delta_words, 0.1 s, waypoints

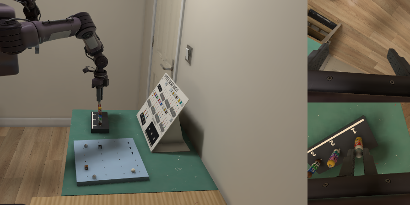R -238 643 1665, 0 100 0, 24 0 97, 15. L -644 445 1842, 0 100 0, -61 0 79, 110. Base. Camera 764, 3 36 93, 100 -8 0

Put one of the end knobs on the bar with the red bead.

R down 1 cw 4 close 15 L right 1 near 1 tipaway 0 B500501501
